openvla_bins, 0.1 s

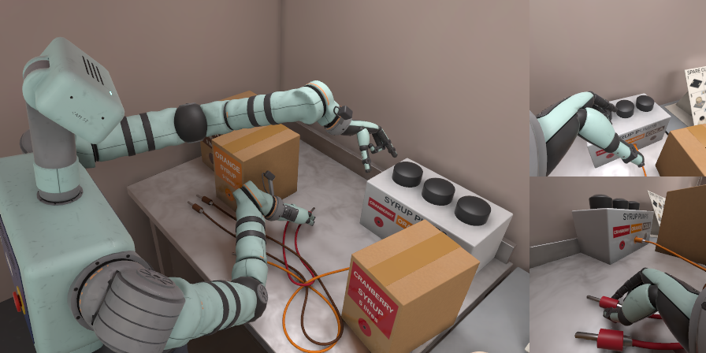R 116 113 1214, 37 21 90, 85 32 -43, 7, tips 13 24 105, 13 51 105, 5 36 62. L 255 -36 963, 43 90 2, -77 38 -52, 54, tips 13 6 105, 13 -84 105, 5 -37 62. Base. Camera 828, 0 -80 -60

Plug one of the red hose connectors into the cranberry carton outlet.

128 128 128 128 128 128 0 128 128 128 128 128 128 128 128 128 128 128 128 128 128 128 171 128 128 128 128 128 128 128 128 128 128 128 128
